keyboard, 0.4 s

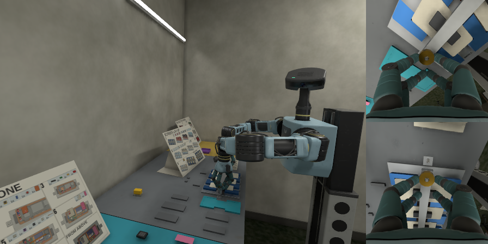R 289 459 1219, 0 100 0, 98 0 -20, 25, tips 19 -21 131, 19 21 131, -19 20 131, -19 -19 131. L 209 461 942, 1 100 0, 94 0 35, 23, tips 19 19 131, 19 -20 131, -19 -7 128, -19 7 128. Base. Camera 521, 0 15 99, 100 -2 0

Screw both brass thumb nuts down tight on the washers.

R> d1 q3 x16 thumb -1 6 -3 index 0 -9 -4 middle 0 -10 -4 ring 0 10 -4 L> x15
